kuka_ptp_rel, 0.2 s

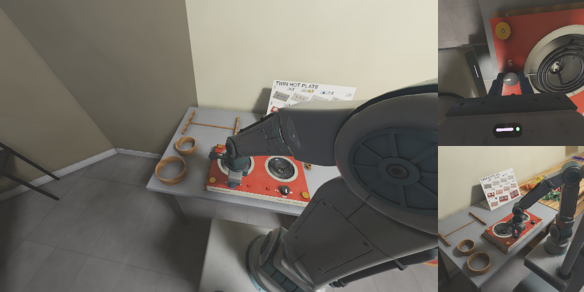R joints 27 1 59 141 0 38 -58, 302 154 79, 0 1 -100, 100 0 0, 33. Torso joints 424. Base. Camera 1 164 633, 65 11 -75, 17 -99 0

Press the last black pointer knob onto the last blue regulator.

PTP_REL {A1 -0.04, A2 -0.06, A3 0.02, A4 0.03, A5 -0.04, A6 -0.04, A7 0.07}
GRIP(43.8)
